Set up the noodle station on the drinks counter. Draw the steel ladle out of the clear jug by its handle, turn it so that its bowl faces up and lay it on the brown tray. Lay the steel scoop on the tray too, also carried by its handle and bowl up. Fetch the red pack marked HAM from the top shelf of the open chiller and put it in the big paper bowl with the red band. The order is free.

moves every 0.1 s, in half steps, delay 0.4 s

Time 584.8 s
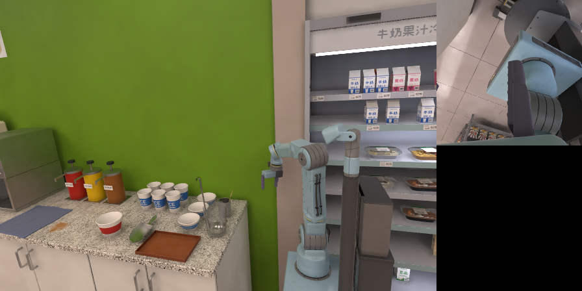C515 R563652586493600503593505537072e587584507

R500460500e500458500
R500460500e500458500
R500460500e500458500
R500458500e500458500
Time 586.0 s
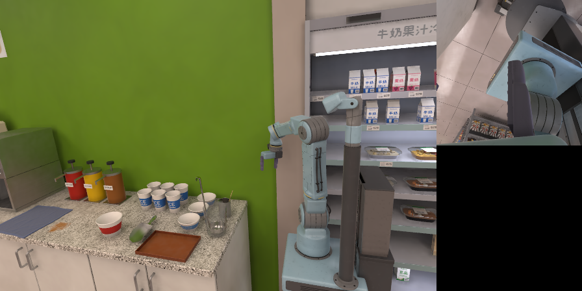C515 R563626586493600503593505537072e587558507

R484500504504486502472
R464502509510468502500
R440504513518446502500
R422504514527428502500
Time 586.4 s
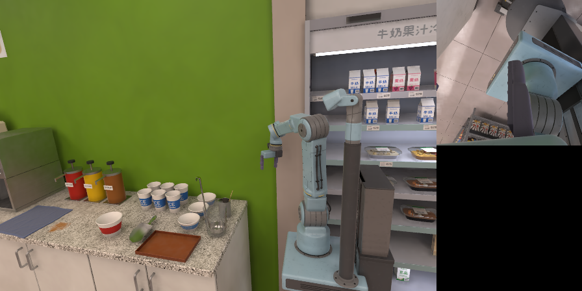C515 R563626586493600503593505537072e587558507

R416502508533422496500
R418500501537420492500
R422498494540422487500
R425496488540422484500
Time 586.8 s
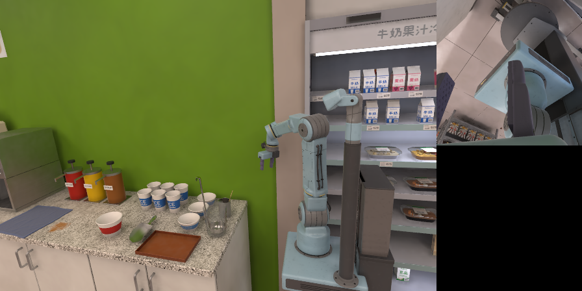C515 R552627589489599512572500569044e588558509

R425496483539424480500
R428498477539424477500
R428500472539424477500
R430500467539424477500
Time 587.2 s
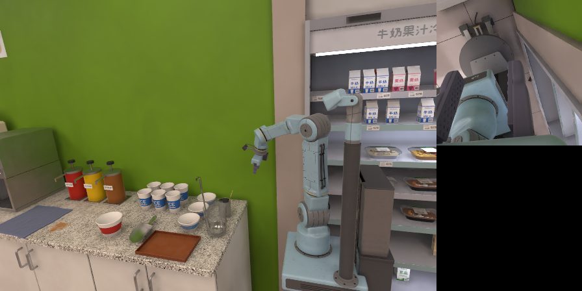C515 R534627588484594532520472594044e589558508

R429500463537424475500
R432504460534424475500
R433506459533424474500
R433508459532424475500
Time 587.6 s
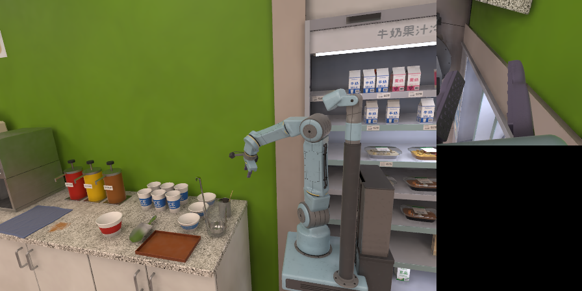C515 R521627583478586545469450581044e589558507

R432512455532422475500
R432514452533422474500
R433516450532422475500
R435518452532422475500
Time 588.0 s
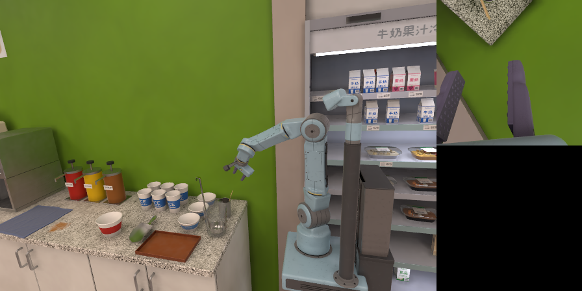C515 R506628574465579551424445534044e589558510

R436520450532422475500
R436522448532422475500
R439522448533422480500
R443522449532426481500e465508559
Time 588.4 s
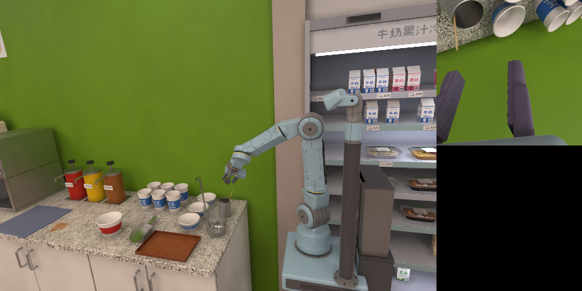C515 R491631564451575544413460471044e585557518

R456518459526444486500
R471512475517464492500
R486506486509480497500
hold
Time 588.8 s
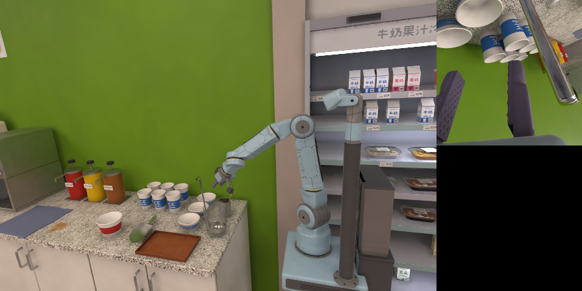C515 R476637551441575529447491415044e578559530

R501500501500500500500
hold
hold
R496506504
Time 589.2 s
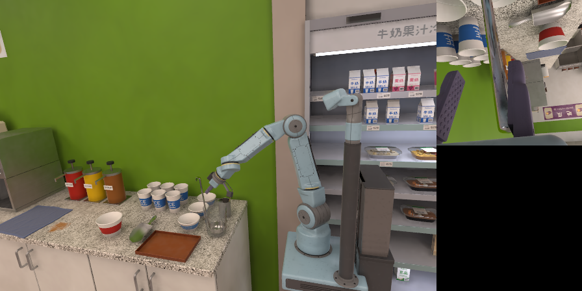C515 R472638547439575524463500407044e575560534

R491514508
R484526515499500499500
R478534518
R477536519
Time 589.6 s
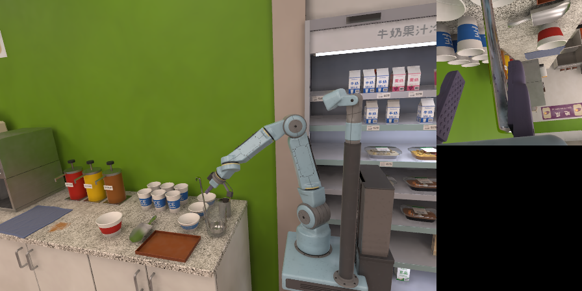C515 R472639547439575524463500407044e574560535

R478532515
R481526512
R486522511
R489516508
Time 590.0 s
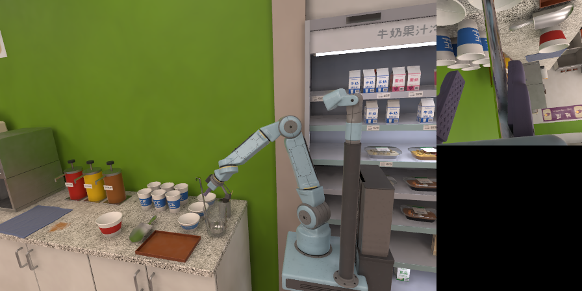C515 R468645551439576524463499407044e568562541

R494510506
R497504503
hold
hold
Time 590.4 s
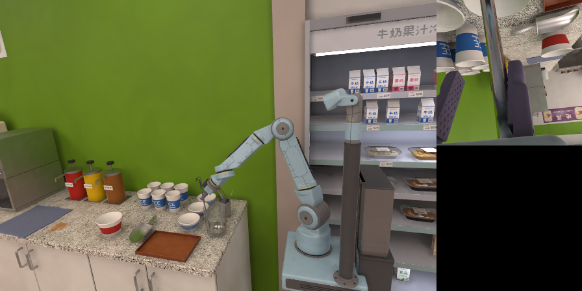C515 R465650553439576524463499407044e563565544

R500500500500500500460
R500500500500498500460
R500500500500498500460
R500500500500500500466
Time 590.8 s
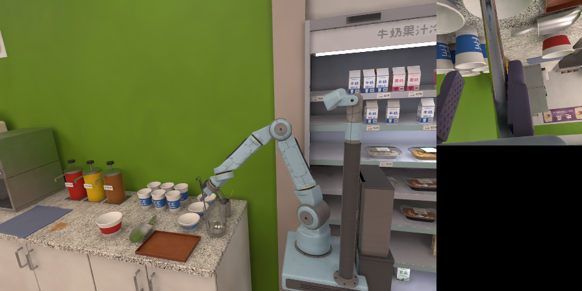C515 R464651554439576524463499407044e562565544

hold
hold
hold
hold
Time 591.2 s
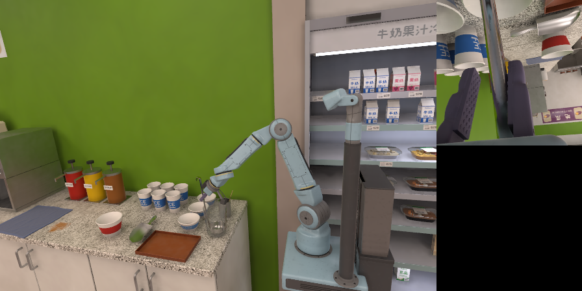C515 R464651554439576523464499407015e562565544

hold
hold
R500486500
R500468500
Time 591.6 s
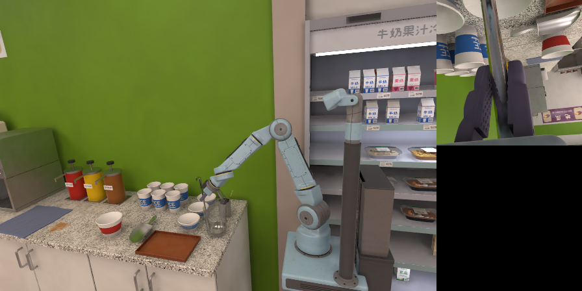C515 R464651554439576523464500407014e562565544

R501444499
R501426499497500500500
R501418499e538492502
R500416500
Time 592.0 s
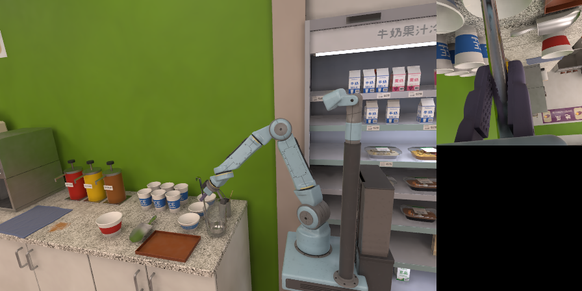C515 R464649554439576523464499407014e564564544

R500414500
R500414497
R500416500
R500422500500498500500
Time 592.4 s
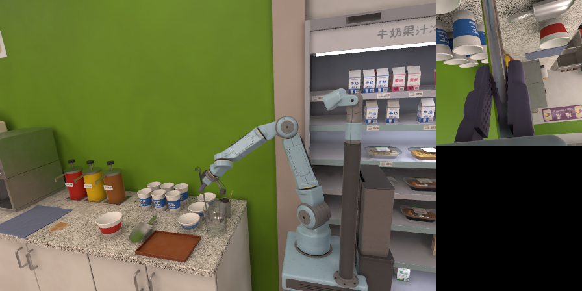C515 R464633554439576523463498407014e571562543

R500440500e508498500
R500458500
R499480501
hold
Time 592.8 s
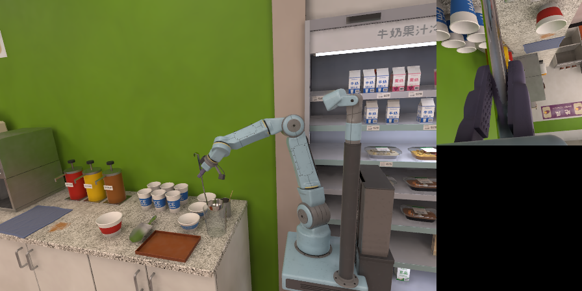C515 R464613553439576522464499407014e576561540

R500500500
hold
hold
R497498494504496499500
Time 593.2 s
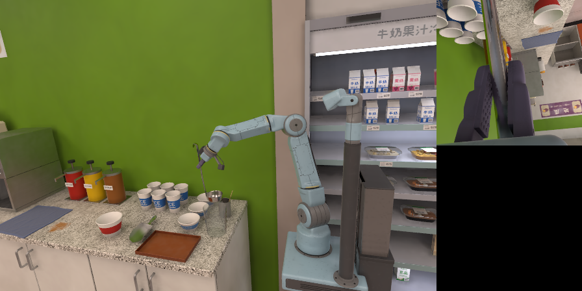C515 R464607554439576522464499407014e577560540

R495498489513488496500
R491500479526476492500
R488502470537466490500
R484512463547456485500
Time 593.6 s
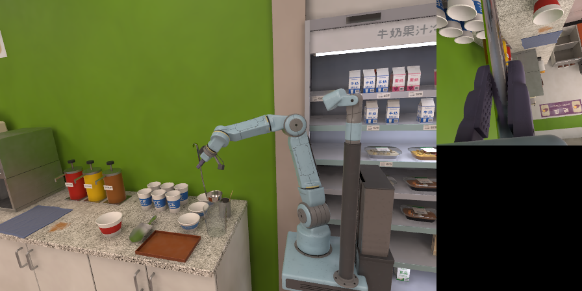C515 R464607553439576523465500406014e576560540

R481522460553450483500
R478534460551446481500
R478544460550446480500
R480554461549444478500e463514519
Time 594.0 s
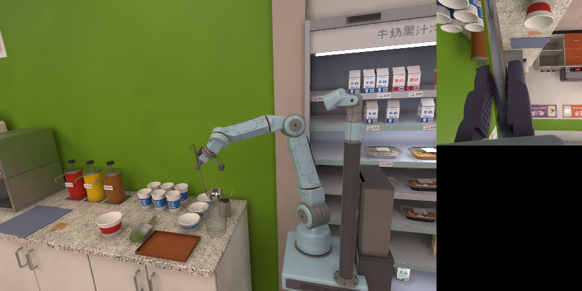C515 R462607548439574527485522404014e574561539

R478562463549442478500e459516520
R480570467549442478500e454518519
R480574467547444480500e452520516
R481578468547444480500e449522513
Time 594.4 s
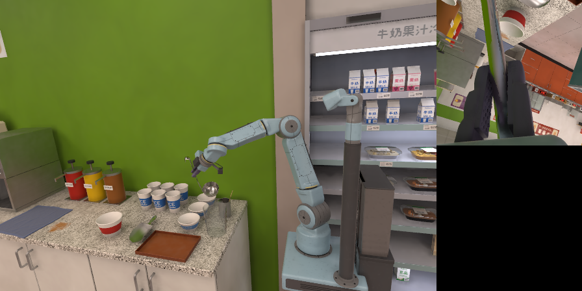C515 R457615539437572530527556422014e567563542

R481580468547442480500e447524509
R482582470547442480500e446526507
R484584471547442480500e443530504
R484582471549442481500e443530502
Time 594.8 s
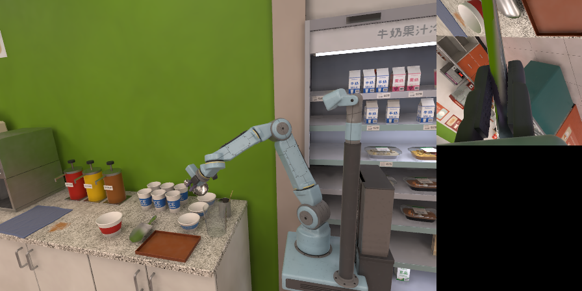C515 R452633531435571528566570473014e556567545

R485582470549442481500
R485580473547444483500
R486582474547442483500
R486580474547442485500
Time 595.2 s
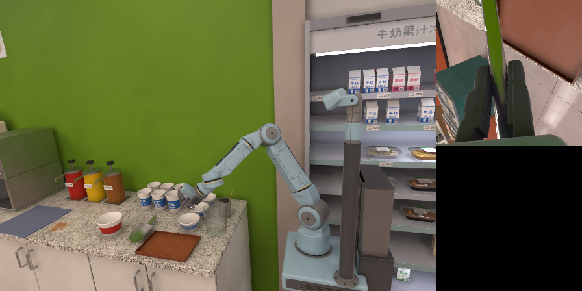C515 R449649525434571524575561523014e544574546

R489578474547442485500
R491572476543446487500e454536486
R492558480536456491500e462532489
R493540487526468495500
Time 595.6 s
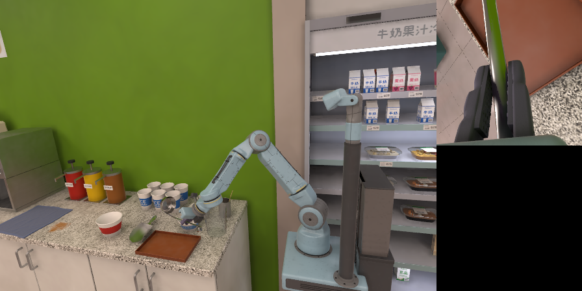C515 R446667519434572520560535572014e532581544

R496524490516480496500
R499510496507492499500
hold
hold
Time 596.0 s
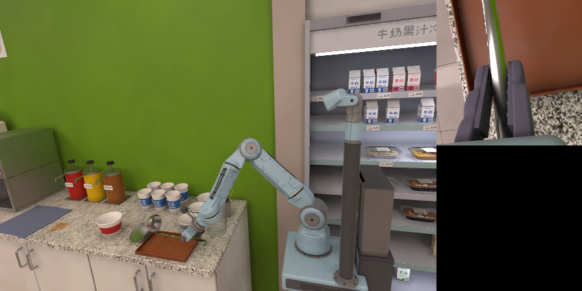C515 R443683514432572516527504596014e524587541

hold
hold
R500500500
R500506500501498501500
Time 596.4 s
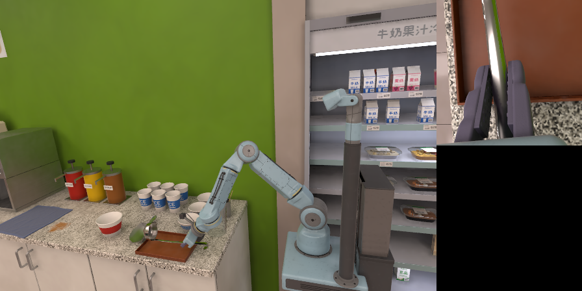C515 R443684513433572516523500597014e523588541

R500510500500498500500
R500512500
R501510499500500500500
R501512499501498499500
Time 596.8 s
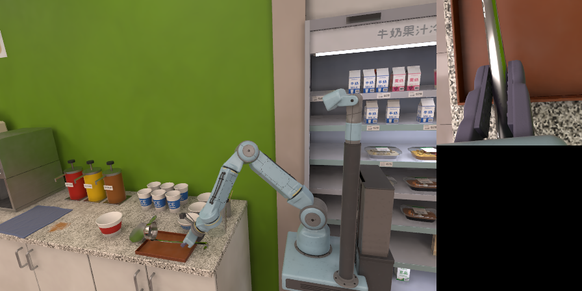C515 R443684513432572516523500597014e522588541

R501510499
R500510500
R501510499500500500500
R501512499499498499500
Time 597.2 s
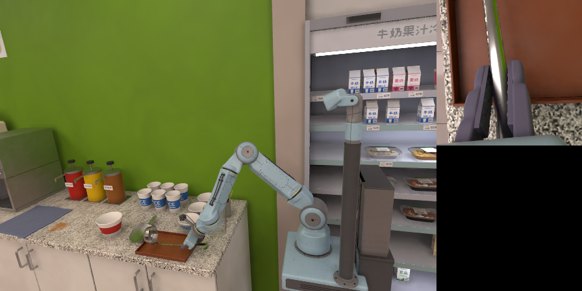C515 R444687513433573515522500598014e521590541

R501512499
R500510500
R500510500500500500500
R500510500
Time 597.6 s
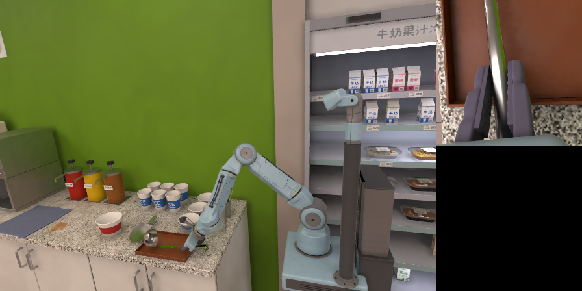C515 R444689513434574515521500598014e520591541

R500510500500498500500
R500510500
R500510500
R500512500
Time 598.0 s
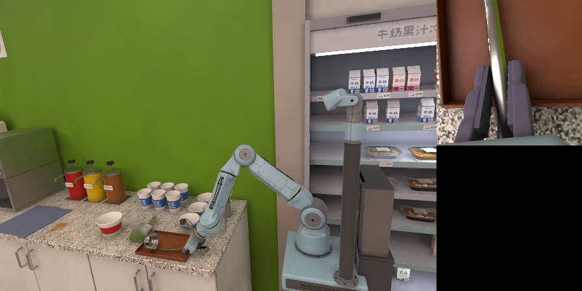C515 R444692513434574514520500598014e518593542

R500500500
hold
hold
hold
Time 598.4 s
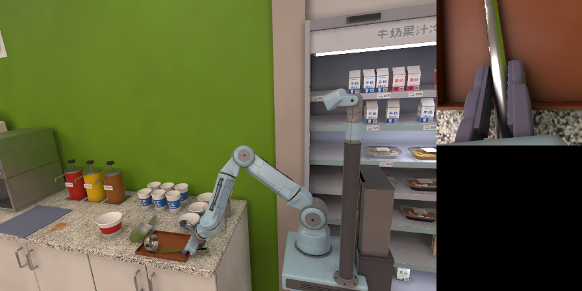C515 R444693513434574513519500598014e518594542

hold
hold
R500500500501500499517
hold
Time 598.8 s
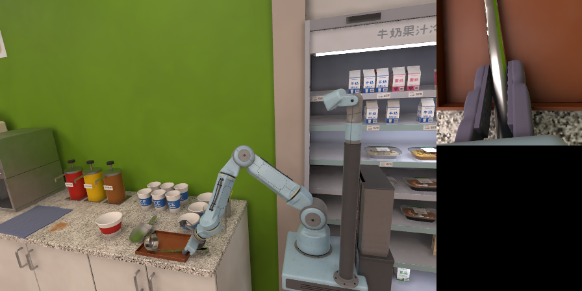C515 R444693513434574513520500598014e518593542

hold
hold
hold
hold
hold
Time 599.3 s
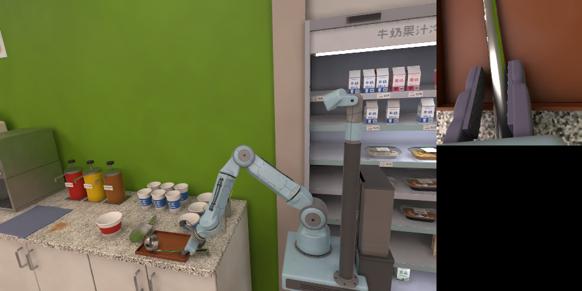C515 R444693513434574514520499598032e518593542

hold
hold
hold
hold
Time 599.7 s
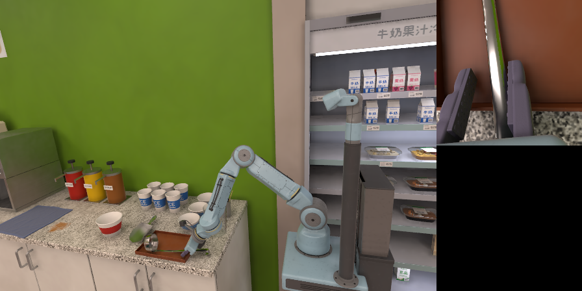C515 R444693513434574514520499598031e518593542

hold
R500492500e500492500
R500478500e500478500
R500462500e501462501
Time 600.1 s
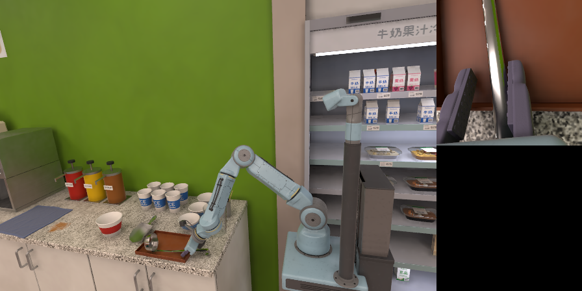C515 R444693513434574514520499598031e518593542

R500450500e504452499
R500448500e504450499
R500452500e503454500
R500458500e500458500
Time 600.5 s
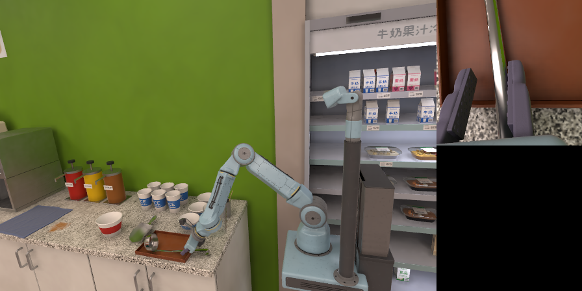C515 R444689513434574513519499598032e518589542

R500460500e500460500
R500466500e497464500
R500474500e491470503
Re493486501
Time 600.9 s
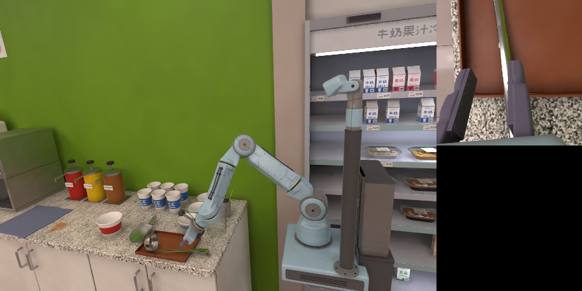C515 R444678513434574513520499598032e519578541

R500500500
hold
hold
hold
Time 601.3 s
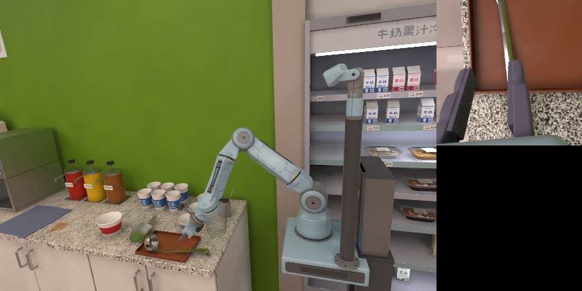C515 R444672513434574514520499598032e518572542

R503486503500502500500
R508468506
R514444509500504503500
R518428513498506504500
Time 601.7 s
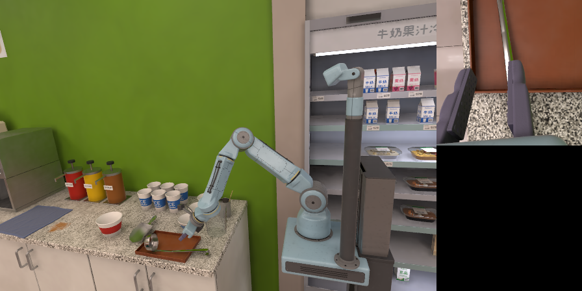C515 R444672513435574514520499598032e518573542

R521418516500506503500
R521418516500504503500
R519416515500506503500
R519422515500506503500
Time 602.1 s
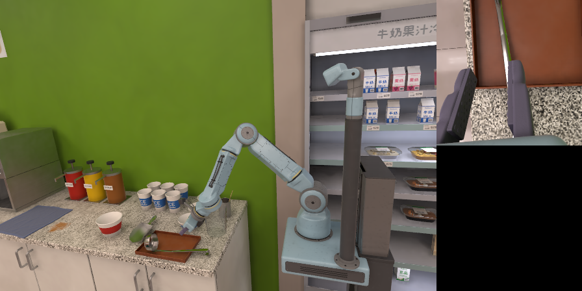C515 R447660515434573516523500597032e526564540

R515440510500504503500e548468493
R510460507e531480498
R504480504e516490499
hold
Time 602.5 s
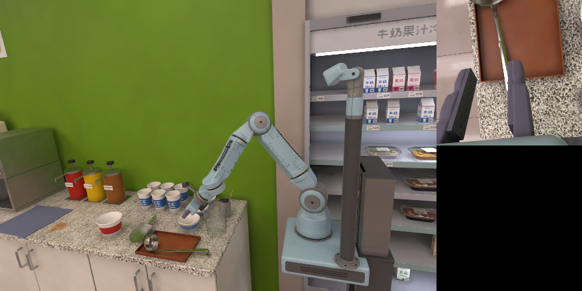C515 R451644518433572518526501596032e540553537

hold
hold
hold
hold
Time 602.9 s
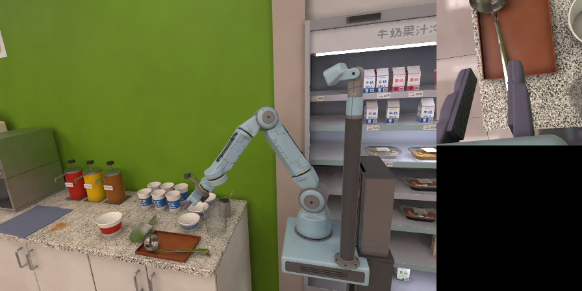C515 R452639519432571518527501596032e544550537

B495500497
B487500491
B478500485
B469500479
B460499473
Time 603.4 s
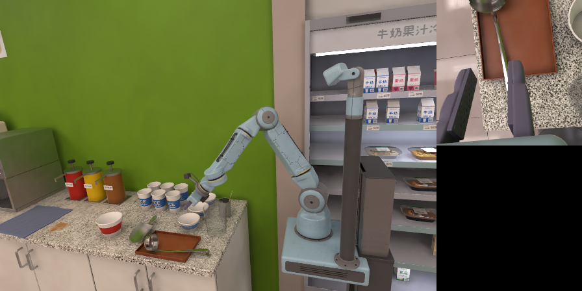C515 R452639519432571519527501596032e545550537

B453498468
B446497464
B441495460
B437493457
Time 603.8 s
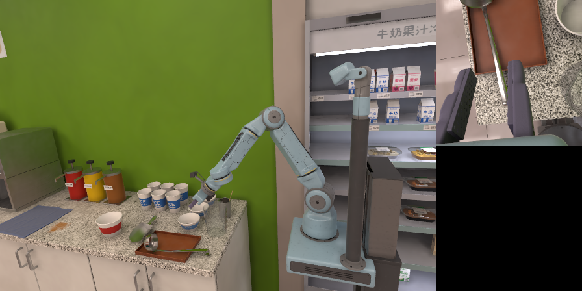C515 R462639524434571522532501595032e558550537

B434490455
B432487455
B432486454
B434484454
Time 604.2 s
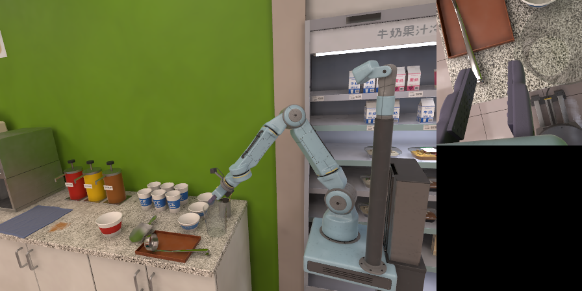C515 R492639535437571530544501590032e585550535

B436481455
B441480459
B446480461
B451481464
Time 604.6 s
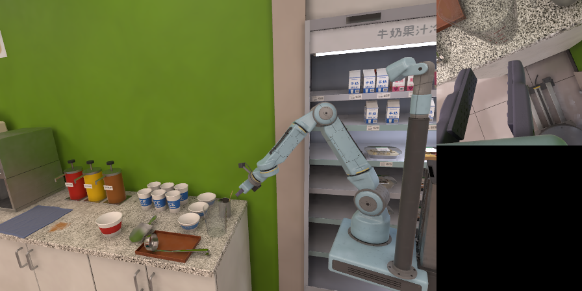C515 R526639545442571539556501583032e619550533

B459482469
B466484475
B474487480
B482490486
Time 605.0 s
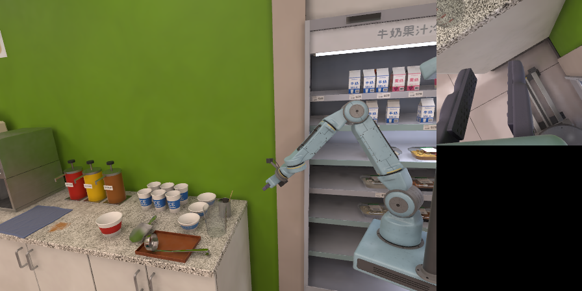C515 R555639553446571545565501576032e649550531

B490495492
hold
hold
hold
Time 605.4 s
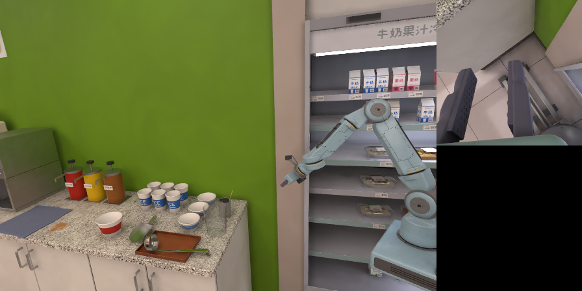C515 R574639558449571549570501572032e664550530

hold
hold
hold
R501486498502508501468
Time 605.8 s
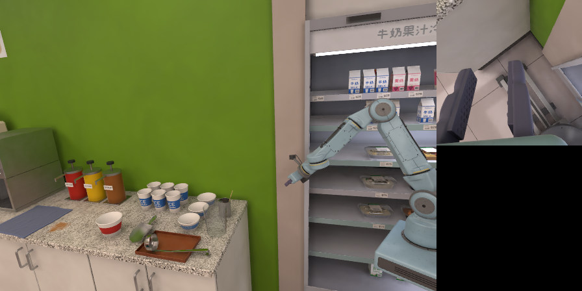C515 R576639559450571549571501571032e665550530

R503470499502518501500
R508448496504532501500
R514432494506542502500
R524424491508546502500
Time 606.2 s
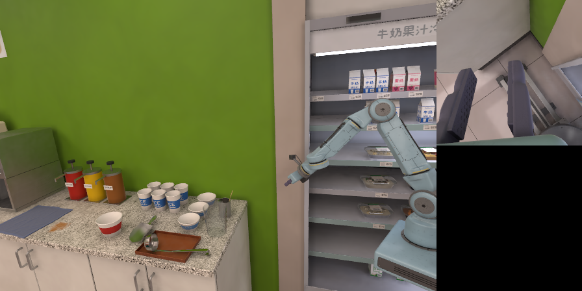C515 R577638559451571551572500569029e665550529

R534420492508550502500
R545422491506550502500
R552422489506550500500
R559422491506550500500
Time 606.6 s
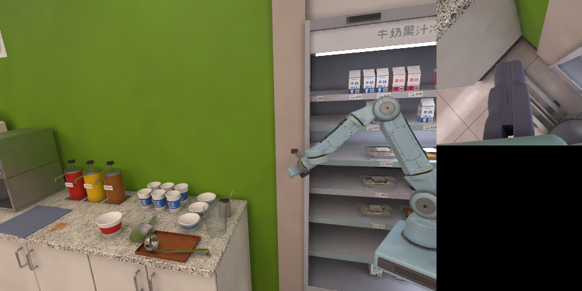C515 R580624558467568565589499546000e666546520

R564422490506550502500
R572422489508550502500
R579422489508548502500
R585422489509546505500
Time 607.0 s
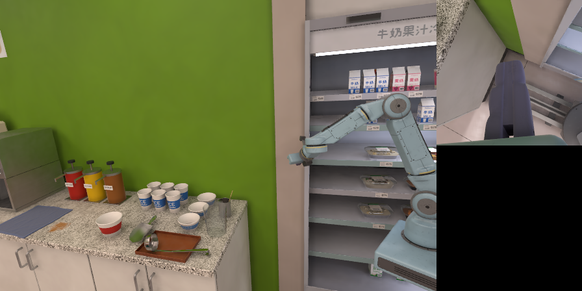C515 R590607556492564576599499511000e669543511

R589426490510546507500
R591428488512542510500
R591432488513538512500
R595436492514534515500
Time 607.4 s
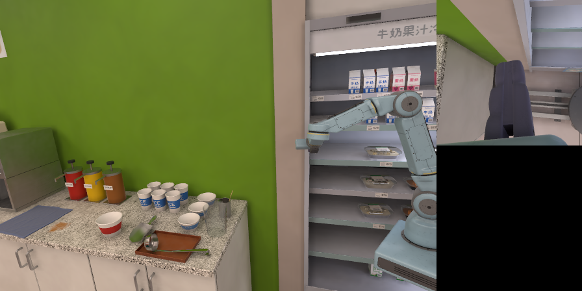C515 R607591554518560578597502476000e676540503

R596440494517530518500
R597442498519528519500
R598446501519524520500
R598448507520522523500
